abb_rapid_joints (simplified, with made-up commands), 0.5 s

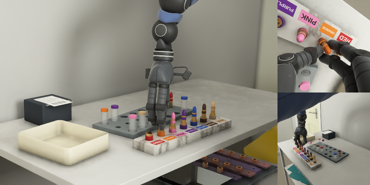R joints 110 16 -112 112 -58 14 86, 643 100 70, -5 17 -98, -17 97 18, 0, tips 0 -12 176, 15 17 180, -15 0 174. Torso joints 571. Camera 67 1276 472, 47 -85 -24, -87 -49 2
MoveAbsJ [110.0,16.4,-112.0,111.7,-57.9,13.8,86.0], v10, fine, tool0;
g_MoveTo 0.0;
Set_thumb [0.0,-11.6,175.9];
Set_index [15.2,16.8,180.1];
Set_middle [-15.2,0.1,173.7];
Set_torso [571.0];

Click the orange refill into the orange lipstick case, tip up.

MoveAbsJ [111.1,16.5,-111.8,112.0,-57.9,14.7,86.4], v30, fine, tool0;
g_MoveTo 21.3;
Set_thumb [0.0,-22.9,175.7];
Set_index [15.2,22.8,178.1];
Set_middle [-15.2,18.0,176.8];
